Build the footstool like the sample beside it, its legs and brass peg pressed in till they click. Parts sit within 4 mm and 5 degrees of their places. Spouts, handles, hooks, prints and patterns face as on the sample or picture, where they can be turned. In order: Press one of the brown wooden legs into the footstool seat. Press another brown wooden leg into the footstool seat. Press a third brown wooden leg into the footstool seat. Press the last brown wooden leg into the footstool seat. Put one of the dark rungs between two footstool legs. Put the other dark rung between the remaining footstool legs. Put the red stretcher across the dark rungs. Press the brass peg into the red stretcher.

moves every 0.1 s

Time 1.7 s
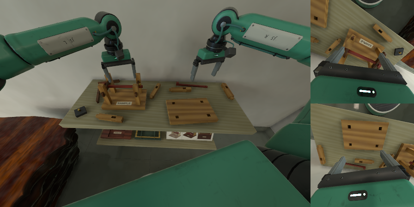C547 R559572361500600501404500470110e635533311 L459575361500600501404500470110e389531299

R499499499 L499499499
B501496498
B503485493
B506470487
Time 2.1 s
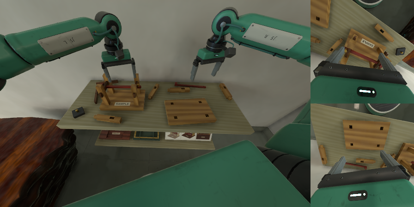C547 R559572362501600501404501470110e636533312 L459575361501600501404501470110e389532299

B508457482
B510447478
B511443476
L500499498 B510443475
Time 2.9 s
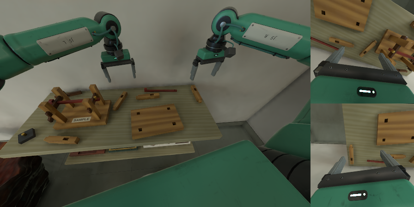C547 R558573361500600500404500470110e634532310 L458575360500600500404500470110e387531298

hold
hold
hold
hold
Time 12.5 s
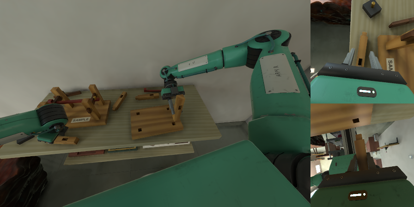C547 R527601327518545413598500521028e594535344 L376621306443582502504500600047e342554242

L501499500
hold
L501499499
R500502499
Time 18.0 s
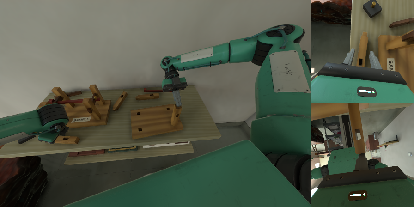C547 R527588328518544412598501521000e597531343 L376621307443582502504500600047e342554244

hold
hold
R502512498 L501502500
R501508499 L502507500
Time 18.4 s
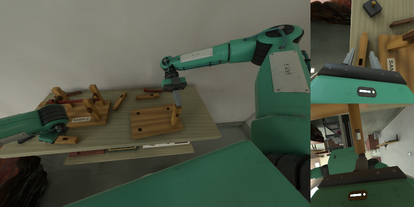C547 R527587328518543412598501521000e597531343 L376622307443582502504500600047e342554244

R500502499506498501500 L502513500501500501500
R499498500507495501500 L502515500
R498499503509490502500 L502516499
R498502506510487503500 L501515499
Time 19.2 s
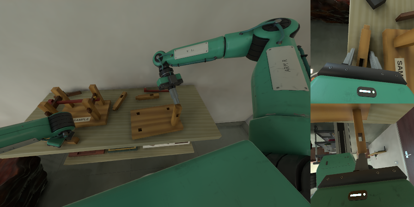C547 R525588331533557424592501540000e591527343 L376632306442582503504499600047e343559245

L501499500500500500460
L501499500500500500460
L501499500500500500468
hold
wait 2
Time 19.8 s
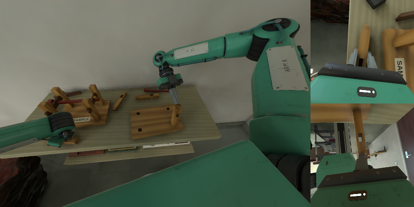C547 R525588331532557424592501540000e591527343 L376632306442582503504499600028e343559245

R502507503503496501500 L501494500
R502511509505492502500 L502487500
R502517519509486504500 L508477501500503497500e498488497
R502524530513481507500 L516469504499506493500e499485495
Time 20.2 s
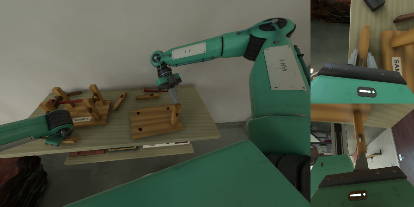C547 R525588335539561431586502551000e588527346 L377627307444583504505499600028e343557246

R502530543516477510500e488503504 L529465508498511487500e498484493
R502503504499501500510 L500502504499500501500e499501499
R502503495496507497505 L486517503500494507500e501507503
hold
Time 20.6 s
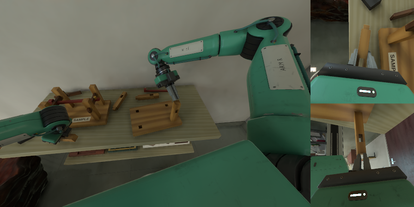C547 R525588338543563435581505558010e586527344 L379624307447584504508500600028e342555243

hold
R503503495
hold
hold
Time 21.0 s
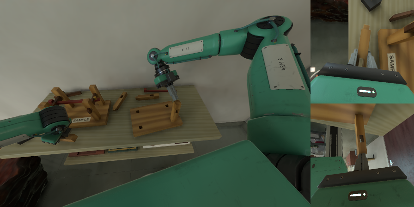C547 R525588338544565438580504560000e586526345 L379624307447584505508499600028e342555243

R502502498 L501495499
R502499498 L502488499500501500500
R501493500 L508481500500503497500
R499487503502500501500 L516477502499505494500
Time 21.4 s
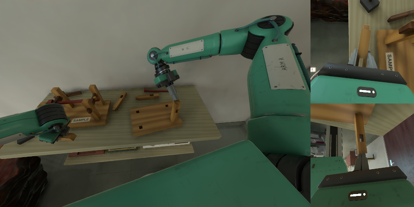C547 R525587338544565438580503560000e586526344 L380620307448585506510499600028e342554242

R497483505506500504500 L530477506498509488500
R495481504510500508500 L543479509497514483500
R495482502517499512500 L554481510495518479500e505492515
R494485500522499516500 L561483511493520476500e507492520
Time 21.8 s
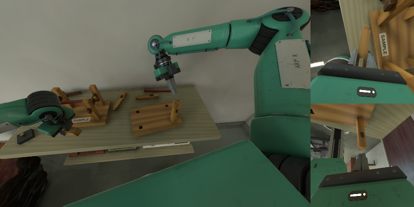C547 R523580340536578449579503561000e590520341 L397611310470595509529500596028e343551245

R494486500526499519500 L564484511491521475500e510495527
R493486500527499520500 L564484510488521476500e512501533
R492485500525499519500 L563483509487521477500e517500539
R493488500522500516532 L563485508485521478500
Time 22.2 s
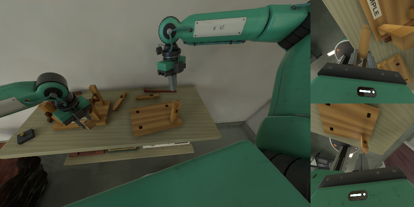C547 R520575341515597480578501563000e604515332 L420605314502600499553500585028e348549258

R496491500516500512500 L562484507483521479500
R497494499510500508500 L561484507481521480500
R499497500505500504500 L560486506480521482500
L560489506479521484500
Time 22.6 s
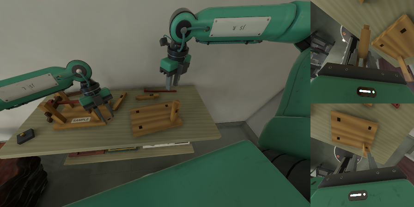C547 R518571341499600502578500563032e610515328 L449597318527589464580500560028e361553280

R500499499 L559493506478520486500
L556495505478519488500
L547498504481517491500
L537500503485514494500
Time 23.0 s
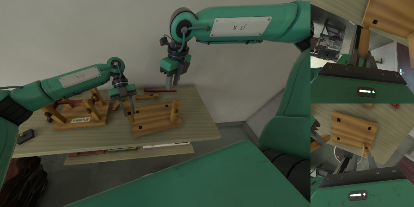C547 R518571341499600502578500563032e610515327 L473595320526567431594500535028e385562300

L523502501490509496500
L512502500495504498500
L504501499498501499500
L500500499
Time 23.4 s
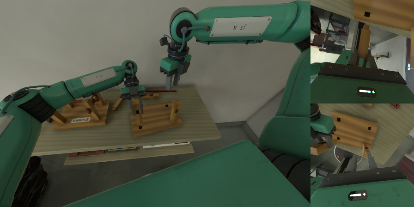C547 R517571341499600502578500563032e610515327 L480596321522559422596499527028e395566306

hold
hold
hold
hold
R498499497 L498499498
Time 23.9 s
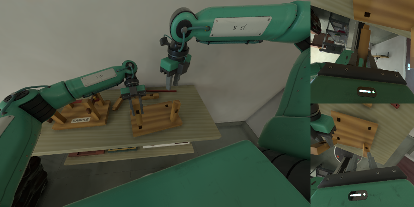C547 R518571341499600502578500563032e610515327 L480596321522559422596499527028e395566306

hold
hold
hold
L500504498
L500510498
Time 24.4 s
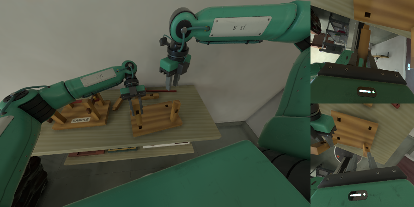C547 R517571340499600502578500563032e610515327 L479596321522559422596499527028e395566305

L499516499499501499500
L498518500
L499517499
L499512499
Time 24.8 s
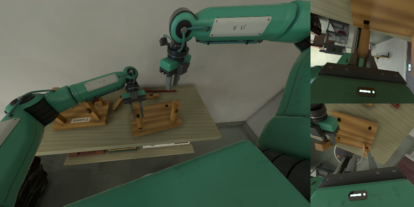C547 R517571340499600502578500563032e610515327 L479604321522558421597499526028e395570305

L500509499
L500509499
L499511499
L499517498
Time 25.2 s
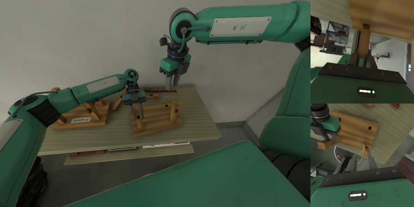C547 R517571340499600502578500563032e610515328 L479607322522557421597499526028e396572306

L499523497
L499529497
L499532496
L499500501500500500500
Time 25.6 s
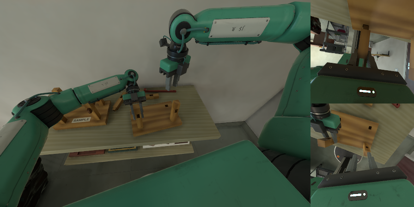C547 R517571341499600502578500563032e610515329 L479607324523555419597498526028e397573307

R499500502
hold
hold
hold
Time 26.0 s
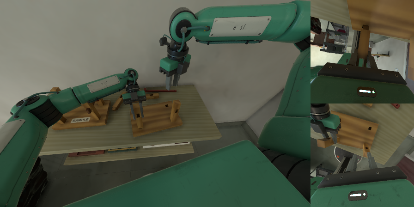C547 R517571340499600502578500563032e610515327 L479606323523555420597498526028e397572305

L499498497e501495501
L500495498501500500500e499488501
L500494497503500501500e498485501
L499495495504500501500e496485500
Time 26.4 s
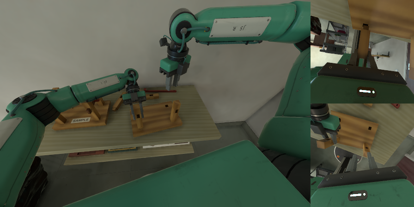C547 R517571340499600502578500563032e610515327 L479606322522557421597499526028e396569306

L499496495504500501500
L499498496503500501500
hold
L500499499501500500500
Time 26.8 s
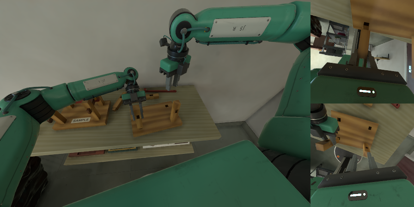C547 R517571340499600502578500563032e610515328 L479605321521560423597499526028e395566305

hold
hold
hold
L499500499
L499501500
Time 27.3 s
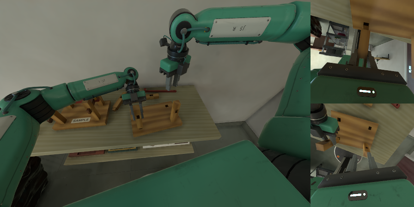C547 R517571340499600502578500563032e610515327 L479606321521561423597499526028e395566305

L499502500499500499500
L499503500
L500504500
L500504499
